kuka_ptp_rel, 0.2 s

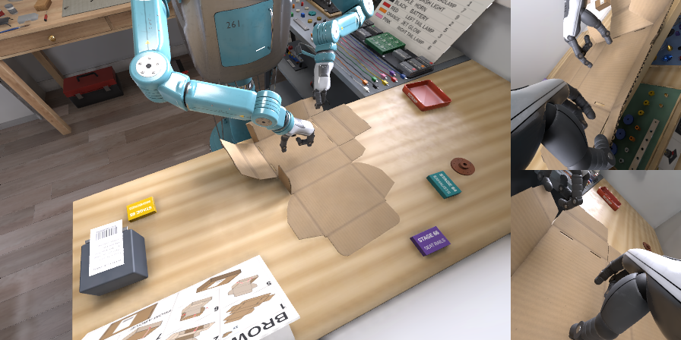R joints 81 20 -87 77 90 -48 -30, 537 6 776, 0 0 -100, 17 99 0, 46, tips 16 5 124, 16 89 126, 6 44 74. L joints 21 51 -44 139 17 -70 41, 390 162 772, 6 -3 -100, -91 41 -7, 16, tips 17 -25 106, 17 -69 108, 6 -44 74. Torso joints 225. Base. Camera 927 -276 1369, -51 18 -84, 39 92 -4

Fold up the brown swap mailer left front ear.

R: PTP_REL {A1 -0.07, A2 -0.15, A3 -0.97, A4 -0.70, A5 0.71, A6 1.00, A7 -0.76}
R: GRIP(46.2)
L: PTP_REL {A1 -3.04, A2 3.14, A3 0.74, A4 1.36, A5 -1.15, A6 2.52, A7 1.32}
L: GRIP(17.3)
